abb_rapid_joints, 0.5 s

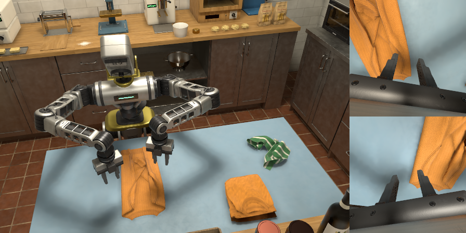R joints 107 25 -102 83 -74 88 -146, 492 -100 961, 0 -1 -100, -38 93 -1, 42. L joints 105 34 -97 99 -77 90 -139, 439 118 961, -1 0 -100, 39 92 -1, 42. Torso joints 346. Base. Camera 1356 33 1932, -78 13 -62, 18 98 -2
T_ROB_R: MoveAbsJ [107.0,24.5,-101.8,83.2,-74.3,88.0,-145.6], vmax, fine, tool0;
T_ROB_R: g_MoveTo 41.5;
T_ROB_L: MoveAbsJ [105.4,33.7,-96.7,99.1,-76.6,89.9,-138.5], vmax, fine, tool0;
T_ROB_L: g_MoveTo 41.7;
Set_torso [346.1];
Set_base [0.0,0.0,0.0];

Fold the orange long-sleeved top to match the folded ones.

T_ROB_R: MoveAbsJ [107.1,26.0,-101.4,85.5,-74.4,87.9,-147.4], vmax, fine, tool0;
T_ROB_R: g_MoveTo 44.5;
T_ROB_L: MoveAbsJ [104.1,31.9,-96.5,90.4,-77.9,90.8,-147.2], vmax, fine, tool0;
T_ROB_L: g_MoveTo 44.7;
Set_base [-0.1,0.0,0.0];
